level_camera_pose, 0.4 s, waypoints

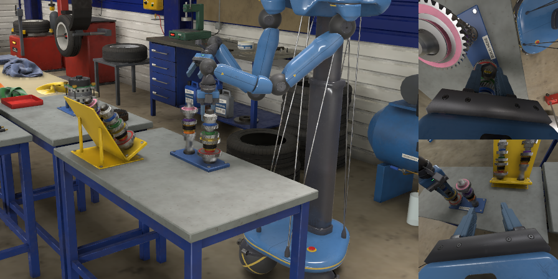R -65 483 2606, -44 59 -68, -84 0 55, 55. L 0 622 2314, 0 100 0, 100 0 10, 31. Base. Camera 815, 0 30 95, 100 -1 0
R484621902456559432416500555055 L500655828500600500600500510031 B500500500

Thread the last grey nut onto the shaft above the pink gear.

L488638829499600500595501530000
